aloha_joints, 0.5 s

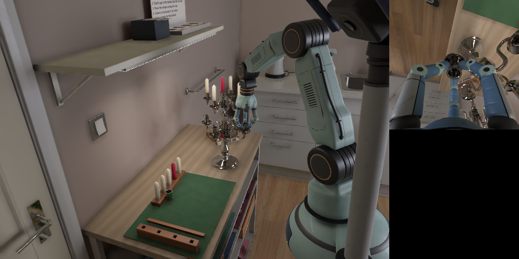R joints 44 16 104 5 55 -32, 338 -326 235, 2 -1 -100, 97 -26 2, 23, tips 0 -18 146, 17 10 146, -17 10 146. Torso joints 309. Base. Camera 82 816 775, 37 -82 -43, -92 -39 -4
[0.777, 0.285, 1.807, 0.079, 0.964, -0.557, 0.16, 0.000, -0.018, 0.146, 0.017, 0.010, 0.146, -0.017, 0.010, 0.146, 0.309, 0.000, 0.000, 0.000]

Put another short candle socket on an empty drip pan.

[0.777, 0.283, 1.805, 0.079, 0.968, -0.557, 0.20, 0.000, -0.023, 0.146, 0.020, 0.011, 0.146, -0.021, 0.012, 0.146, 0.309, 0.000, 0.000, 0.000]
